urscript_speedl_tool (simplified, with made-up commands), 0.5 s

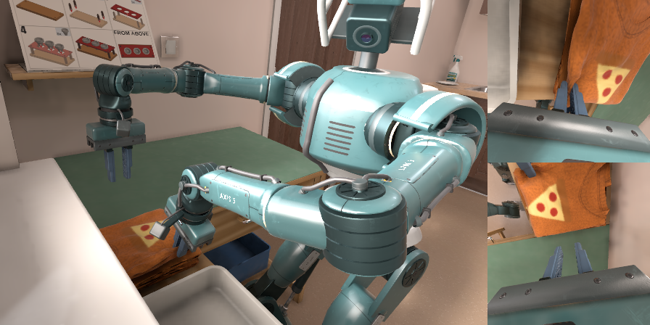R -261 326 651, -2 100 -2, -74 -3 -68, 24. L -108 451 560, -25 93 26, -63 -36 69, 7. Base. Camera 516, 3 39 92, 100 -7 0

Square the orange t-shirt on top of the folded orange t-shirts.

right: speedl(in_tool([0.000, 0.000, 0.000, 0.00, 0.00, 0.00]), a=5)
right: rq_move(199)
left: speedl(in_tool([-0.014, 0.002, 0.000, 0.01, 0.00, 0.00]), a=5)
left: rq_move(244)
set_base([0.000, 0.000, 0.000])
